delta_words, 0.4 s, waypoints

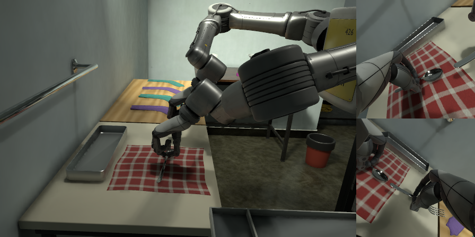R 18 377 932, 1 100 0, -100 1 3, 0, tips 18 42 122, 20 59 123, 7 48 70, -11 45 63. L -24 412 755, 0 100 0, 100 0 -1, 0, tips 18 -41 122, 20 -59 124, 7 -47 74, -11 -45 65. Base. Camera 438, 1 35 94, 100 -3 0

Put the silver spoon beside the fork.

R left 1 near 19 open 1t500504499i500497498m500500500r500500500 L right 14 up 30 near 39 cw 1 open 15t497514500i497485500m499501505r500501505
